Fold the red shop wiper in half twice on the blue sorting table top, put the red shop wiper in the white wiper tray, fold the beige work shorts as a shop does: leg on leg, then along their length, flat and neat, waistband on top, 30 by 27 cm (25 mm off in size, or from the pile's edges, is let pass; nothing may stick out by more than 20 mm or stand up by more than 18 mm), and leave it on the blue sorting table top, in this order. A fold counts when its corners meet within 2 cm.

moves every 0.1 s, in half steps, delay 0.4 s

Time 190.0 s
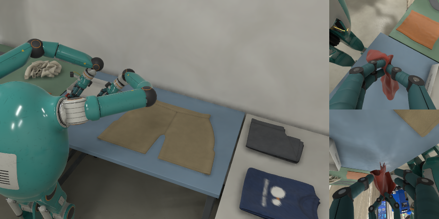C537 R434788637430570488517500401045t500468645i512530647m488531647e500731575 L401777633444582491484500599000t500512645i512495645m488496646e363709628

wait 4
R500500502500502502500t500505500i500495500m500495500 L498498502500500498500
R500500502500502504500 L498496504500502494500
R500502504500504506500t500505500i500495500m500495500 L497496508499504490500
R500504504501506508500t500505500i500495500m500495500 L495494510501506488500
R500504504499506512500t500502499i500498499m500498499 L495494514501506486500
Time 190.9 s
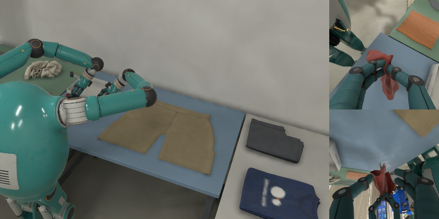C537 R434788637429570489516501401042t500470645i512529647m488529647e500731575 L401777633445583491484500599000t500512645i512495645m488496646e363709628

R502504504499508514500t500507499i500495499m500495499 L493492517499506484500
R502504506501508516500t500502500i500498500m500498500 L491492519499508480500
R502506506501508516500t500506499i500495499m500495499 L491490519500510478500
R500506506499510516500t500501500i500499500m500499500 L491490519500508478500
R500504506499510516500t500498500i500501500m500501500 L491490519498508478500
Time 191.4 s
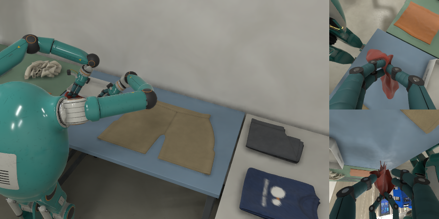C537 R434789638423563493511501401031t500476645i512523646m488523646e501734573 L400776636454589493489502599000t500512645i512495645m488496646e355704632

R500506506501510518500t500497501i500502501m500502501 L491490521498510478500
R500506506501508518500 L491492521499510480500
R500504506501508516500 L491492519499508480500
R500504506499510516500 L491490519498508478500
R500506506499510518500 L489490521500508478500
